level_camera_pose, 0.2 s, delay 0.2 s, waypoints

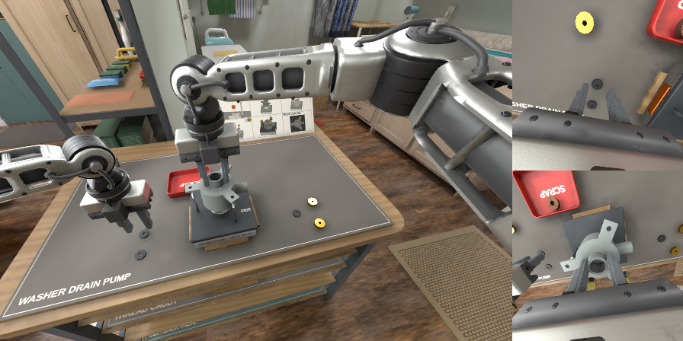R -90 307 315, 0 100 0, 97 0 25, 33. L -283 414 264, 0 100 0, 97 0 25, 34. Base. Camera 466, 0 67 74, 100 0 0
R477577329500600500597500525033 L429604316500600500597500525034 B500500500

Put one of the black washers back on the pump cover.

R477581329500600500597500525000 L429603316500600500597500525034 B499500500
